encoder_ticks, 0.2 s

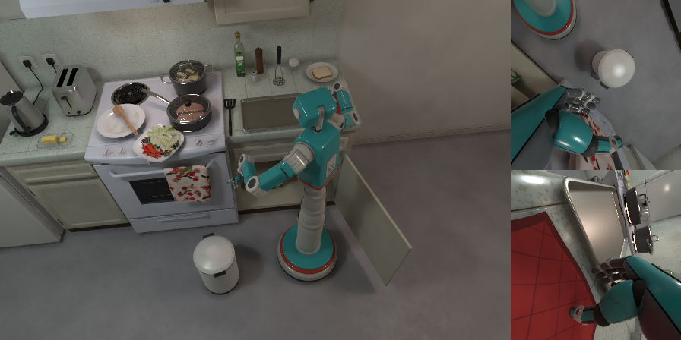R joints -3 50 47 82 79 -92 -80, 262 -421 947, 22 -14 -97, 70 71 6, 44, tips 10 4 82, 14 58 83, 3 58 83, -8 58 80, -19 59 72. L joints 38 42 -56 92 20 -94 -79, 345 268 850, 42 84 -34, 23 27 94, 44, tips 10 -4 82, 14 -58 82, 3 -58 83, -8 -58 80, -18 -60 72. Torso joints 397. Camera -499 966 2346, 42 -45 -79, -77 -64 -5
2019,2612,2584,2982,2942,1003,1139,44,10,4,82,14,58,83,3,58,83,-8,58,80,-19,59,72,2480,2521,1409,3094,2275,974,1154,44,10,-4,82,14,-58,82,3,-58,83,-8,-58,80,-18,-60,72,397

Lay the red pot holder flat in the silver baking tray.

2044,2600,2535,2937,2928,1043,1102,44,10,4,82,14,58,83,3,59,83,-8,59,80,-19,59,72,2480,2522,1409,3095,2275,974,1154,44,10,-4,82,14,-58,82,3,-58,83,-8,-59,80,-18,-59,72,397
